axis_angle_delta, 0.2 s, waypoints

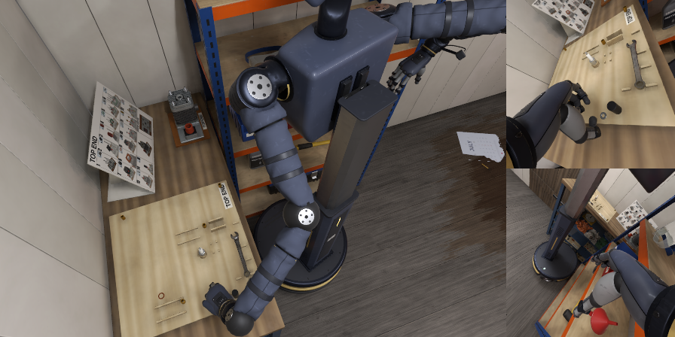R 17 -466 242, 0 0 -100, 13 99 0, 96, tips 15 -12 123, 21 106 124, 4 106 125, -13 107 122, -28 104 102. L -178 543 58, 2 0 -100, -99 -16 -2, 16, tips 17 -25 107, 17 -69 108, 7 -43 74, -10 -40 66, -21 -39 59. Base. Camera -428 561 1135, 46 -30 -83, -59 -81 -4

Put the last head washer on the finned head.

right position: -0.1 0.0 0.1; rotation: 0.22 0.06 0.97 0.3; thumb: 0.0 0.0 0.0; index: 0.0 0.0 0.0; middle: 0.0 0.0 0.0; ring: 0.0 0.0 0.0
left position: -0.1 -0.2 -3.0; rotation: 0.43 -0.57 -0.70 0.2; gripper: 0.8; thumb: 0.0 -0.4 -0.1; index: 0.0 0.3 -0.1; middle: -0.1 0.0 0.0; ring: 0.0 0.0 -0.1; little: 0.0 0.0 0.1
base: 0.0 0.0 0.1
